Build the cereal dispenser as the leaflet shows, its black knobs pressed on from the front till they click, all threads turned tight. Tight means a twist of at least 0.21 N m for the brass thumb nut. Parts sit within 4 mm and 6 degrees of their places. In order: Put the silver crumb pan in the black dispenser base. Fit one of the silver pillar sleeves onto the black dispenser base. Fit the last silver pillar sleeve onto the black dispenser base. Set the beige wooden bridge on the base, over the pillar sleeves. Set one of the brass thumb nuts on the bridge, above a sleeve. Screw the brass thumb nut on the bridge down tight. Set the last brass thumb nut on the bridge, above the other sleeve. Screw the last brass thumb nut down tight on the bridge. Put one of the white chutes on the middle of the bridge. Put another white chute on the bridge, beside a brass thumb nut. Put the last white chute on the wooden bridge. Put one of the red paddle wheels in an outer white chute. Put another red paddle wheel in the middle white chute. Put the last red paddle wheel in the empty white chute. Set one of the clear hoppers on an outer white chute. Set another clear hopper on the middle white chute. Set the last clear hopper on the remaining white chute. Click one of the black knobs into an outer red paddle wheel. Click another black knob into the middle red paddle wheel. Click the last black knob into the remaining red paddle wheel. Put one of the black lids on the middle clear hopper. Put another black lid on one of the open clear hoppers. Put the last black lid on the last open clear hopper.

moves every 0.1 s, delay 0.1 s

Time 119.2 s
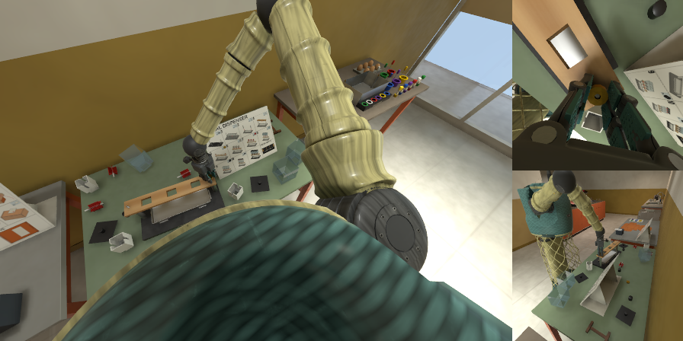C557 R441682356499600501551500586026e514534387 E466557

R499500500500550500500
R499500500500550501500e504504502
R499500500500550501500
R499500500500550501500e504504502
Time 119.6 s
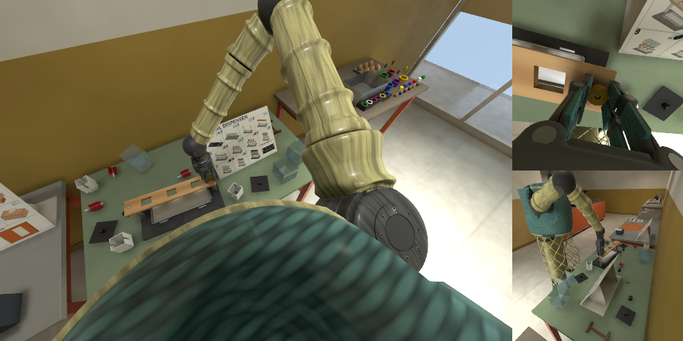C557 R441682356499600501596501527026e515535387 E466557

R499500500500550501500
R499500500500550501500e504504502
R499500500500550501500
R499500500500550501500e504504502
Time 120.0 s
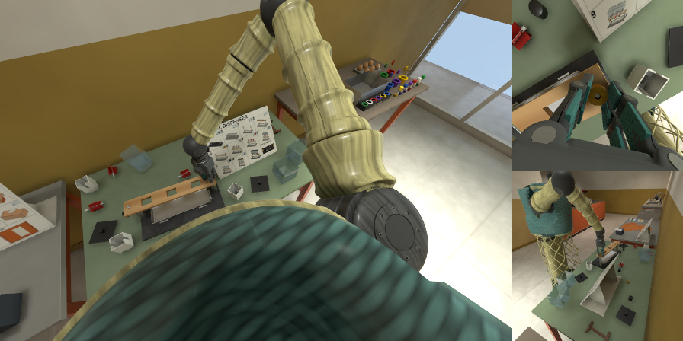C557 R441682356499600501588501453026e516536388 E466557

R499500500500549501500e504504502
R499500500500550501500e504505502
R499500500500550500500e503505502
R499500500500550500500e503505502
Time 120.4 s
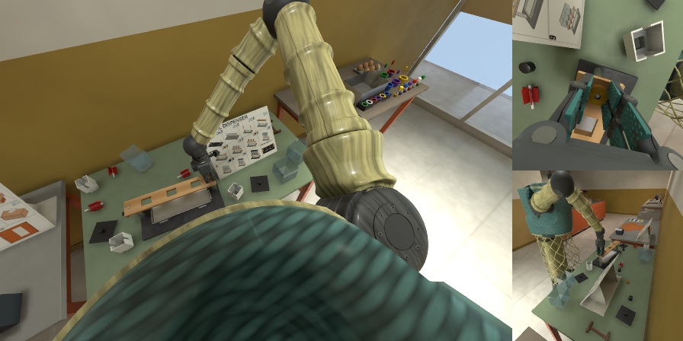C557 R441682356499600501532501405025e518538389 E466557

R499500500500549501500e504505502
R499500500500550501500e505505502
R499500500500549501500e504505502
R499500500500550501500e504506502
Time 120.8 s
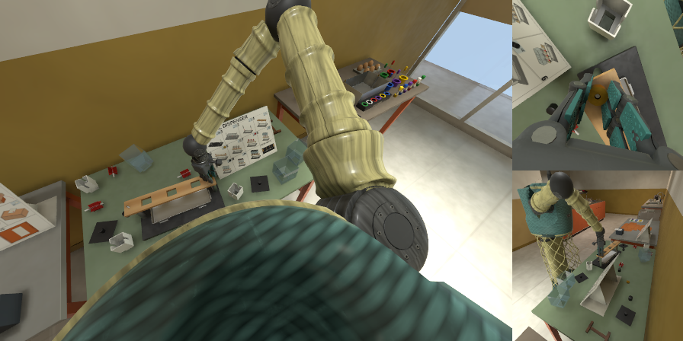C557 R441682356499600501458500409025e520540390 E466557

R499500500500550501500e505506502
R499501499500549501500e504506502
R499501499500550501500e506506503
R499501499500550501512
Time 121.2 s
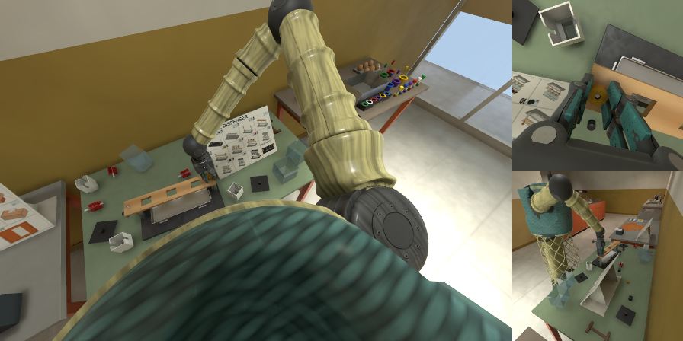C557 R441682356499600501407499462025e521542391 E466557

R499501499499536501500e505505502
hold
R500500500500488500500
R500499500500465500500e498496499
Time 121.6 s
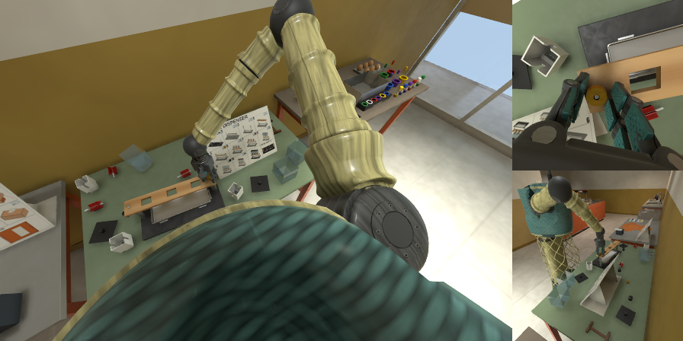C557 R441683356499600500401499513038e523544391 E466557

R500499499500452500500
R500500500501449499500e495495498
R500500500501449499500
R500500500500449500500e496496498
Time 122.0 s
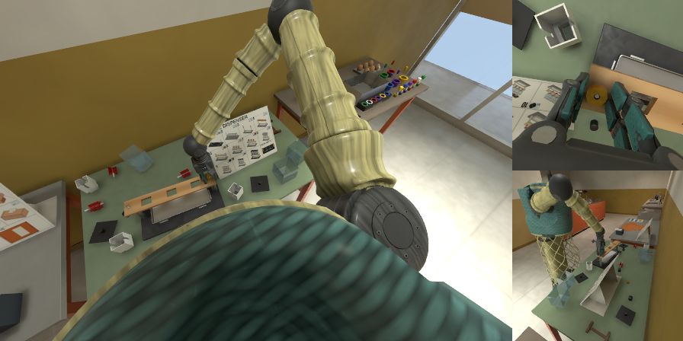C557 R441683356499600501413499450038e521542391 E466557

R500499500500448500500e499496499
R500500500500448499500
R500500500500449499500e495495498
R499500499500449500500
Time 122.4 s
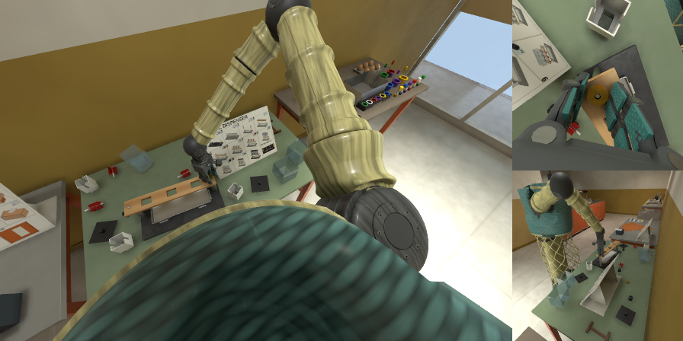C557 R441683356499600501474500403038e519539389 E466557

R500500499500449500500e496498498
R500499500500449500500
R500499500500448500500e497496498
R500499500501448500500e497496498
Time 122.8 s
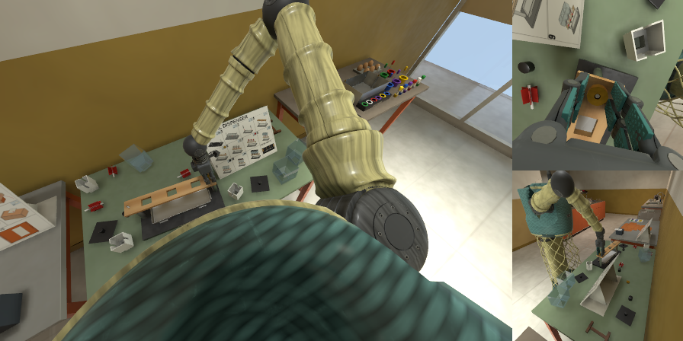C557 R441683356499600500550501413038e517537389 E466557

R500500500501449499500e497498499
R500500500500450499500
R500500500500450500500e497497498
R500500500500450500500e499497499
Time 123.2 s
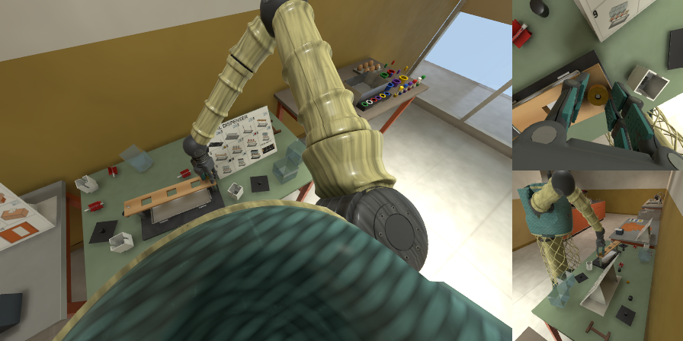C557 R441683356499600501596501473038e516536388 E466557

R500500499500450499500
R499499499500449500500e496497498
R499500500500450500500e499499499
R501500500500450500500e499499499
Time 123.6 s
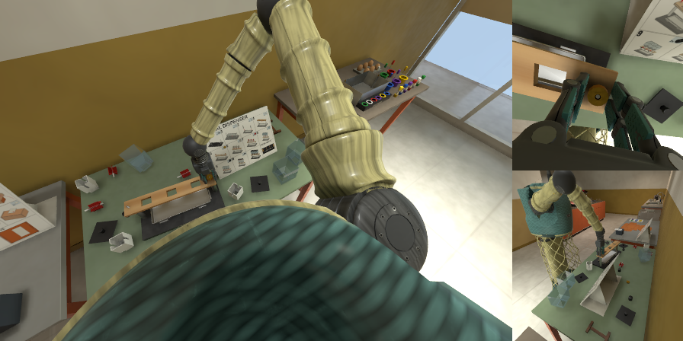C557 R441683356499600501588501548038e514535387 E466557

R501500500500451500500e498498499
R500499500501451500500e498498499
R499499500501451499500
R499500500500454499484e498498499
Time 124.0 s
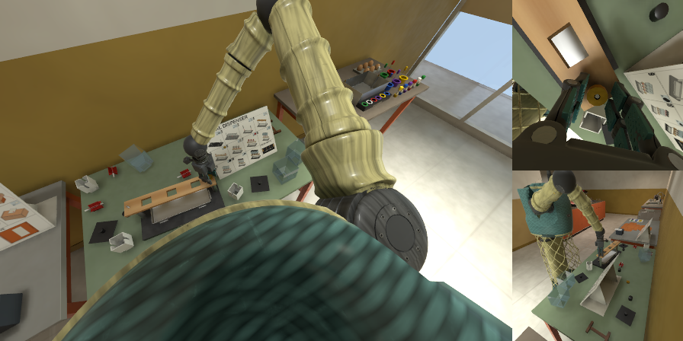C557 R441683356498600501531500595038e514534387 E466557

R499500500500471500500
R500500500500489500500
R500499500500497500500
hold
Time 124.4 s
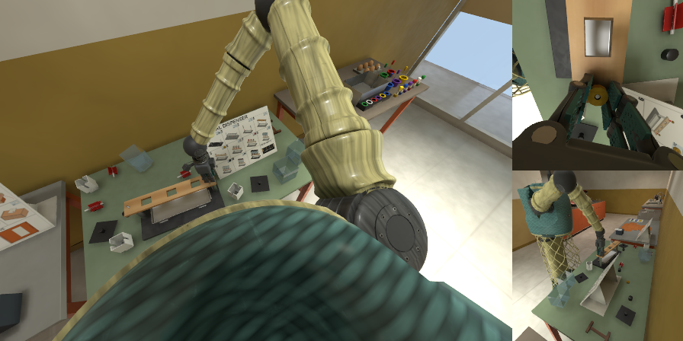C557 R441683356499600501486499599026e513533386 E466557

hold
hold
R499499500500521500500e501501501
R499499500500542500500e502502501
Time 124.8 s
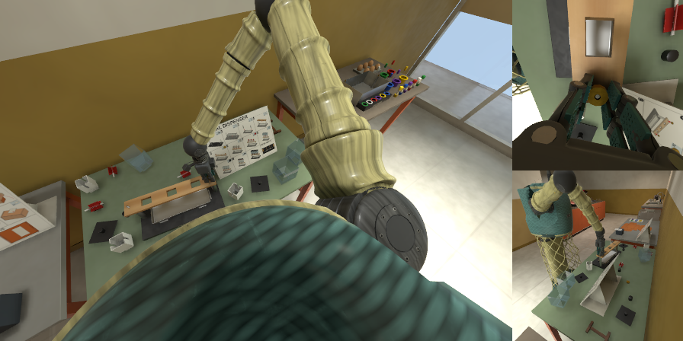C557 R441683356499600501489499599025e513533386 E466557

R499499500500550501500e503502501
R500499500500550501500e503502501
R500499500500549500500e504502502
R499499500500550500500
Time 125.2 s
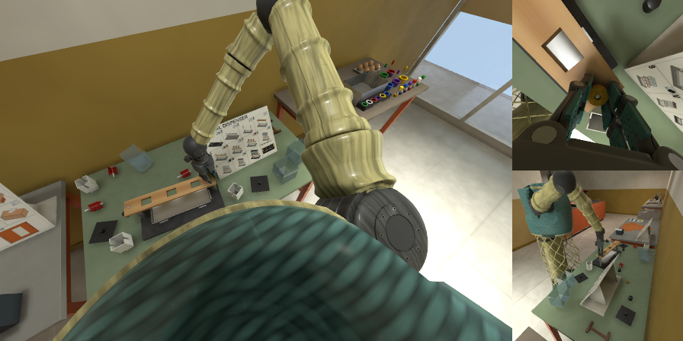C557 R441683356499600501559500581025e514534387 E466557

R499499500500550501500e503502501
R499499500500549501500e504504502
R499499500500550501500e504503502
R499499500500550501500e502503501
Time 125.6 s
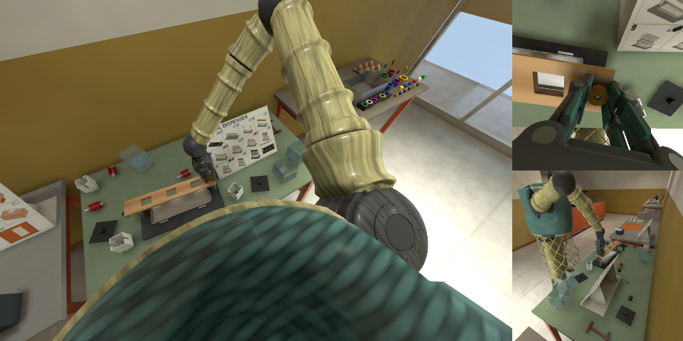C557 R441683356499600501598501518025e515535387 E466557

R499500500500549501500e504503502
R499500500500549501500e504504502
R499500500500550501500e504504502
R499500500500550500500e504504502
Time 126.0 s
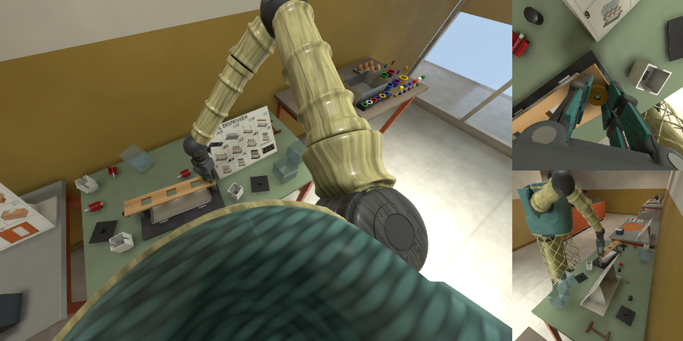C557 R441683356499600501584501445025e516537388 E466557

R499500500500550500500
R499500500500549501500e504503502
R499500500500549501500e506505503
R499500500500549501500e504505502
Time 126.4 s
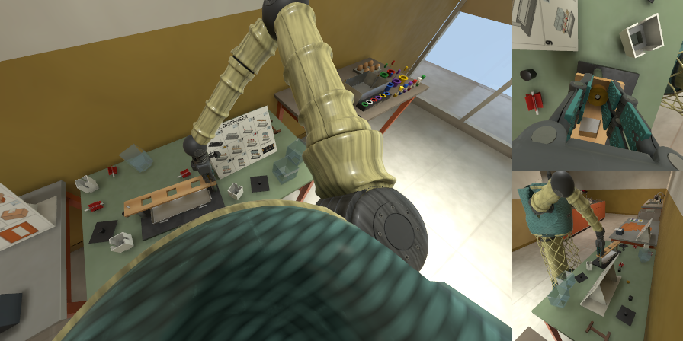C557 R441683356499600501523501403025e518538389 E466557

R499500500500550500500e504505502
R499500500500550500500e506505503
R499500500500550501500
R499500500500549501500e504504502
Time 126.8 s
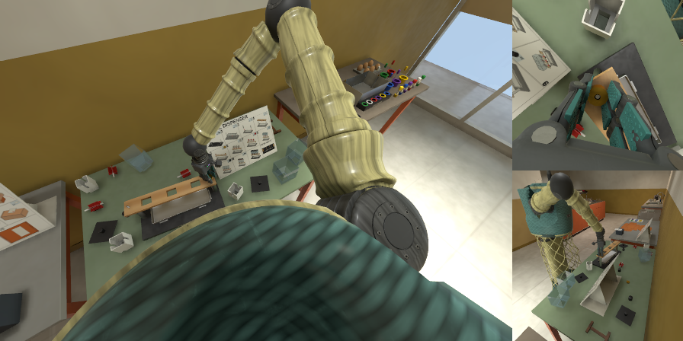C557 R441683356499600501450500414025e520540390 E466557

R499500500500550501500e507506503
R499500499500550501500e507506503
R499500499500550500500
R499500499500549501513e504506502
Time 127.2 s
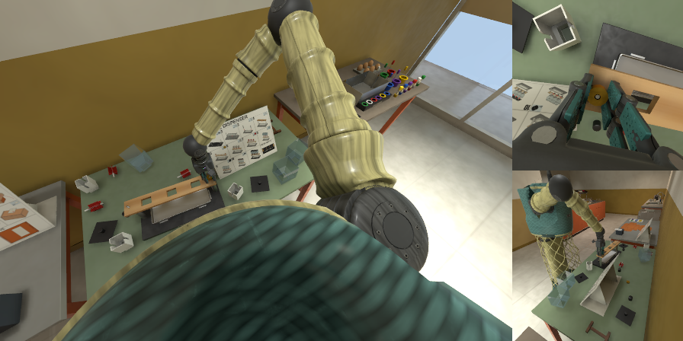C557 R441683356499600501404499472025e521542391 E466557

R499500499500535501500
hold
R500500500500489500500
R500500500500465499500e498497499
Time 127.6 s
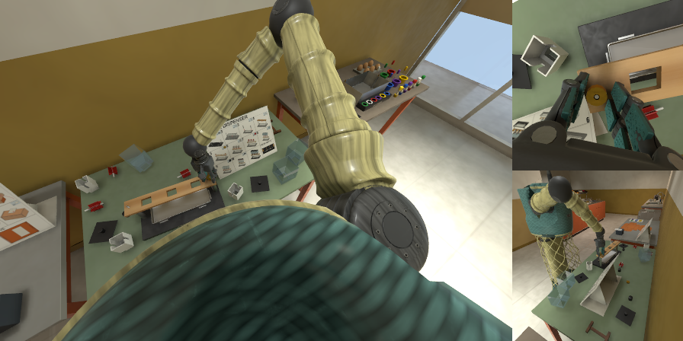C557 R441683356498600501400498509038e522544391 E466557

R500500499500452499500
R500500499500449500500e496495498
R500499500500449500500e496495498
R500499500500448499500e498495499
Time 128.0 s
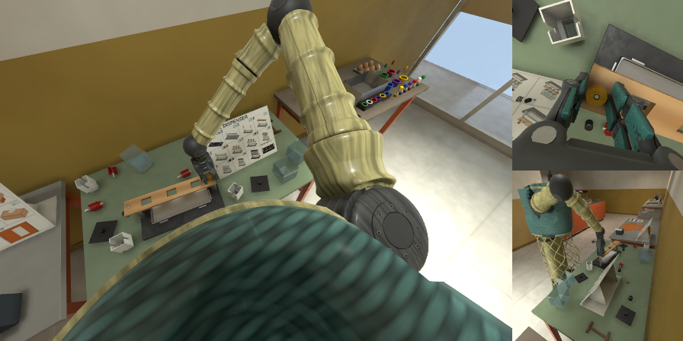C557 R441683356499600501418499442038e521542390 E466557

R500499500500448499500
R500500500500449500500e496495498
R500500500500449500500e496496498
R500500500500449500500e496496498
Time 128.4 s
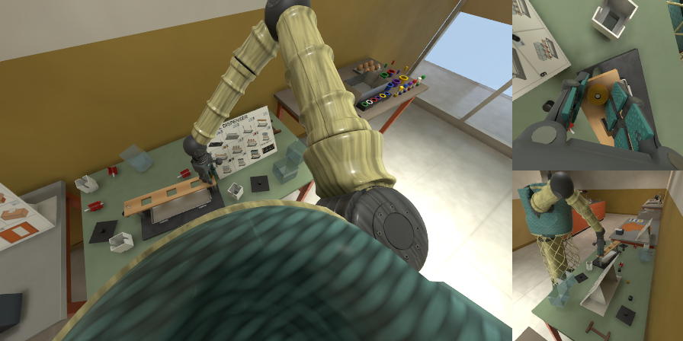C557 R441683356499600500483500401038e519540390 E466557

R500500500500448500500e496496498
R499500500501448500500e496496498
R499500499501449500500e496496498
R500499499500449499500e496496498
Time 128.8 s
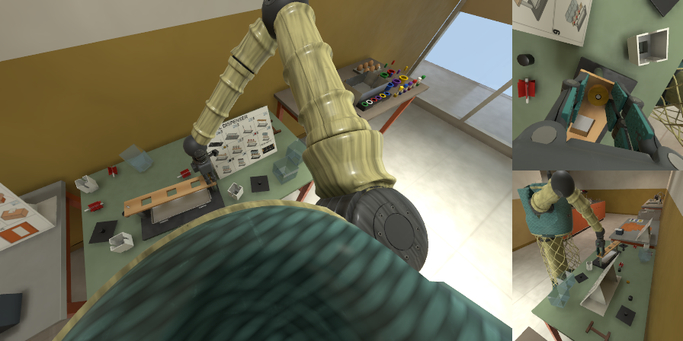C557 R441683356498600501558502419038e517538389 E466557

R501499500500448499500
R500500501500450500500e497496498
R499500500500451500500e498498499
R500500499500450500500e498498499
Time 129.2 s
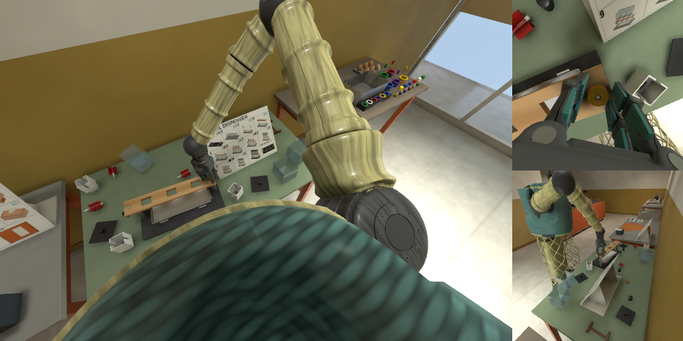C557 R441683356499600500598501483038e516536388 E466557

R500499499501449500500e497496498
R500500500501449499500e497498499
R500500500500450499500
R500500500500451500500e499497499
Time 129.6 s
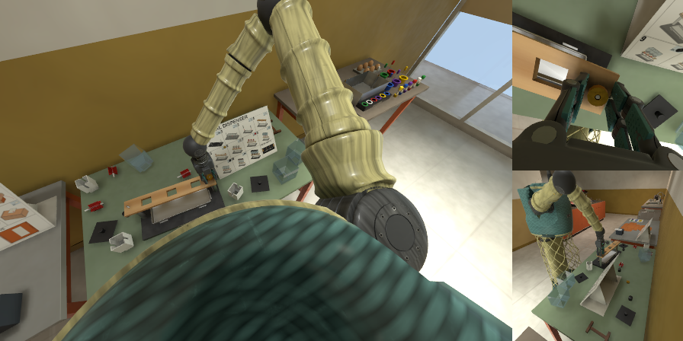C557 R441683356499600501582500557038e514535387 E466557

R500500500500452500500
R500499500500451499500e498498499
R499499500500451499500
R500500500500454500484e499499499
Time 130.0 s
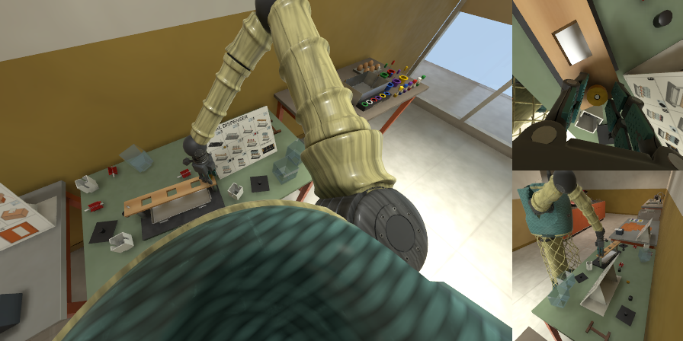C557 R441683356499600501522500598038e513534387 E466557

R500500500500470500500
R500499499500488500500
hold
hold
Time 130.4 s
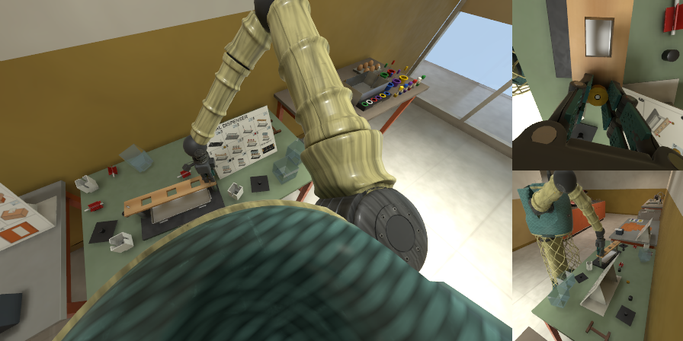C557 R441683356499600500485499599026e513533386 E466557

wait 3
R500498500
hold
hold
R500498500500521500500e502500501
R500498500500542500500e503501501
R500498500500549500500e503501501
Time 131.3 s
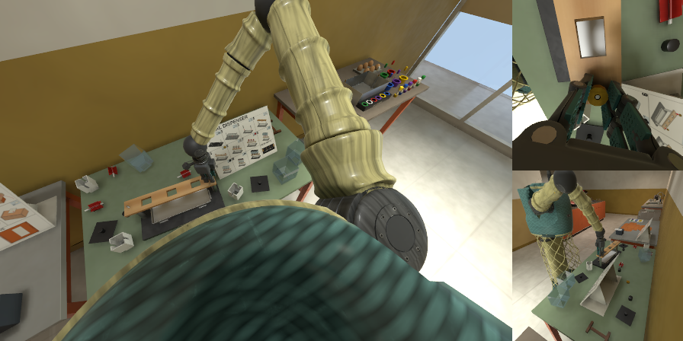C557 R441683356499600500507500600026e513533386 E466557

R500498500500549501500e503501501
R500498500500550501500e503501501
R500498500500550500500e503502501
R500498500500549500500e503502501
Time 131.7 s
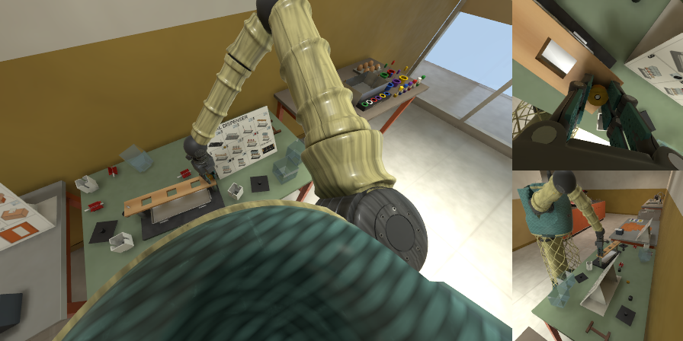C557 R441683356498600500574501568026e514534387 E466557

R500498500500550500500e503502501
R500498500500550500500e503502501
R500498500500550500500e503502501
R500498500500550501500e503502501
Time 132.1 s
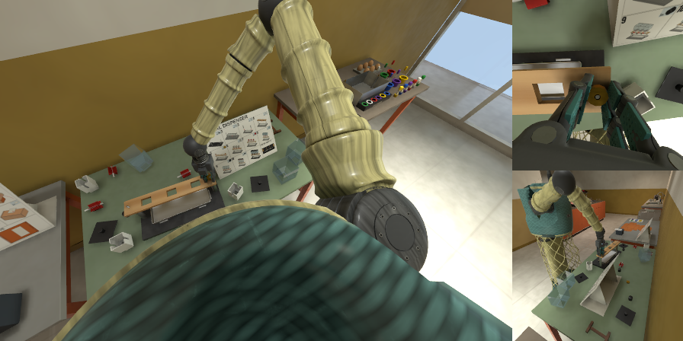C557 R441683356499600500600501499025e515535387 E466557

R499498500500550501500e503501501
R499498500500550500500e504503502
R499498500500549500500
R499498500500549500500e503502501
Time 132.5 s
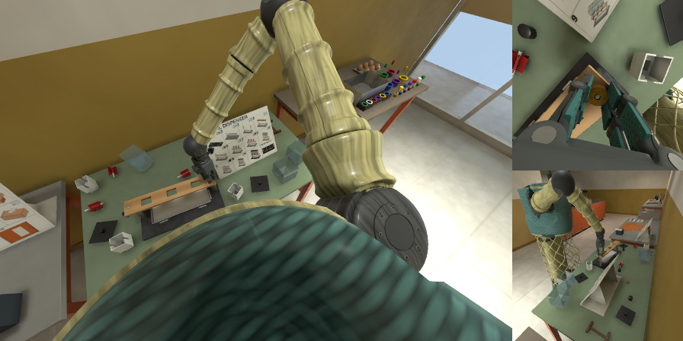C557 R441683356499600500571501430025e516537388 E466557

R499499500500549500500e504504502
R499499500500550501500e505504502
R499499500501550501500e504503502
R499499500500549500500
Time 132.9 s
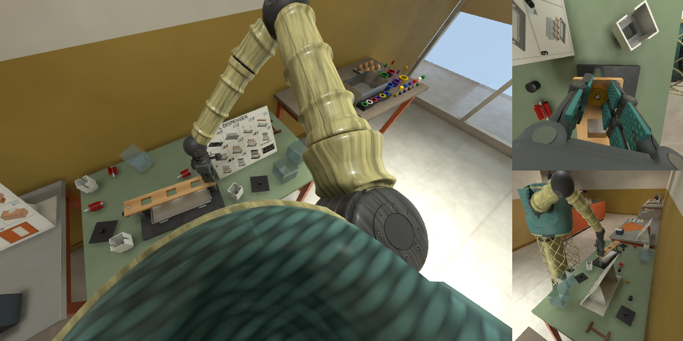C557 R441683356499600500504500400025e518538389 E466557

R499499500500549500500e504504502
R499499500500550501500
R499499500500550501500e505504502
R499499500500550500500e504504502
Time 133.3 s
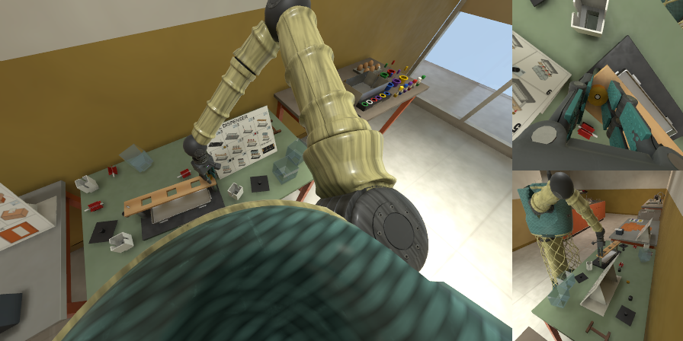C557 R441683356499600500434499425025e519540390 E466557

R499499500500550500500e506507503
R499499499500550501500
R499499499500549501513e505504502
R499499499500535500500
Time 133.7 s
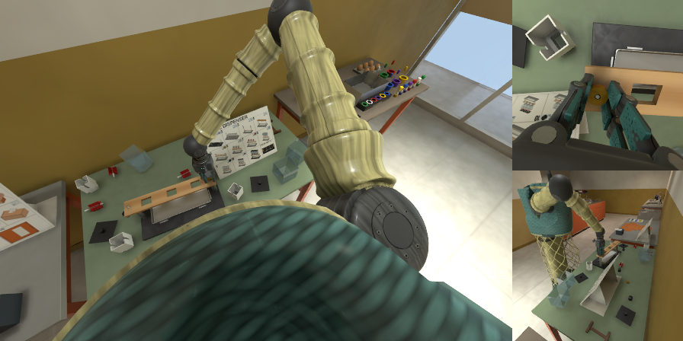C557 R441683356499600501400499491025e521542391 E466557

hold
R500500500500489500500e500500500
R501500500500466500500
R501500500500453500500e497496498
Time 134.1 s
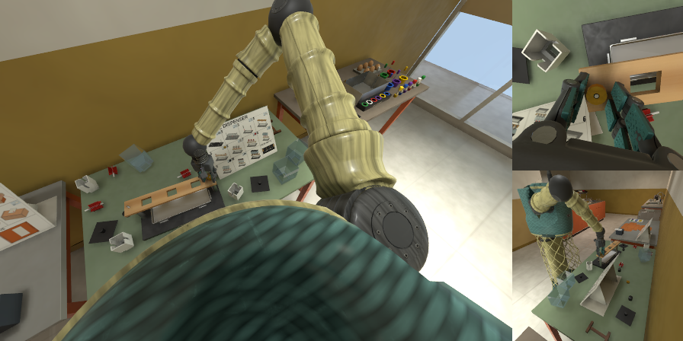C557 R441683356499600501400499497038e522543391 E466557

R500500499500449500500
R499500499500450500500e496496498
R499499500501450499500e497496499
R501500500501450499500
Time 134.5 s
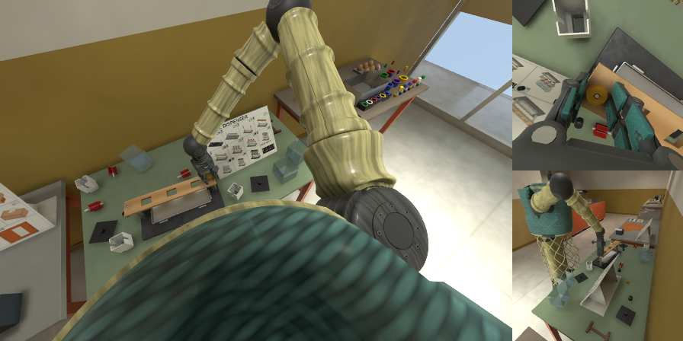C557 R441683356498600501430499429038e520540390 E466557

R500500500500450500500e496495498
R500500499500450500500e497496498
R500499500500450499500e496496498
R500499500500450499500
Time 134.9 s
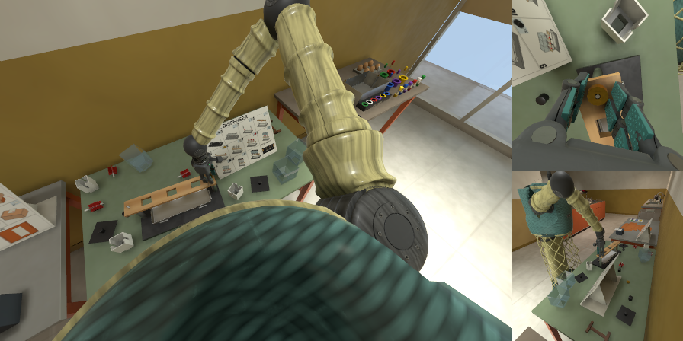C557 R441683356498600501499501400038e518538389 E466557

R499499500500450500500e496496498
R500500500500450500500e498498499
R500500500501449500500e498497499
R500500500501449500500
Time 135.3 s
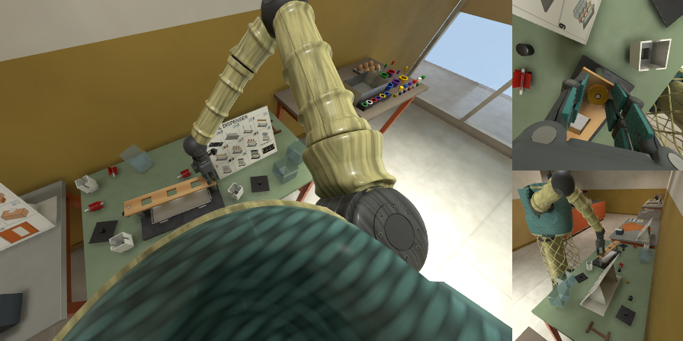C557 R441683356499600500569501427038e517537388 E466557

R500499500500450499500e497497498
R499499499500450499500
R500500499500450500500e498498499
R500500500500450500500
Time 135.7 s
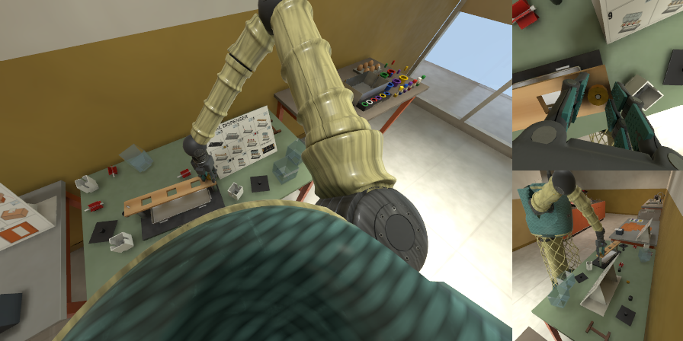C557 R441683356499600501600501496038e515535387 E466557

R500500500500449499500e498498499
R500500500500449499500
R500500500500450500500e499498499
R500499500500450500500e499498499
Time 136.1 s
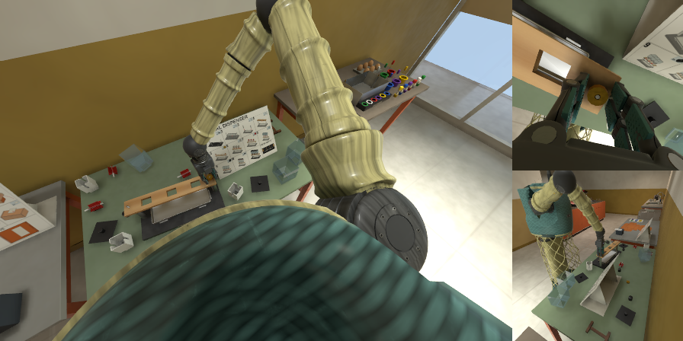C557 R441683356499600500575500566038e514534387 E466557

R500499500500450500500
R500500500500450500500e498498499
R499500499501457500481
R500500499501476500500e499500500
